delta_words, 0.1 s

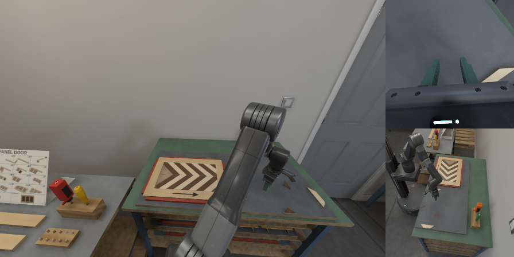R 426 643 500, -1 100 0, -76 0 -65, 39. Base. Camera 1517, 0 47 88, 100 0 0

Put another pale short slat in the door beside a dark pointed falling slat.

R right 68 down 1 near 8 cw 10 B500500500
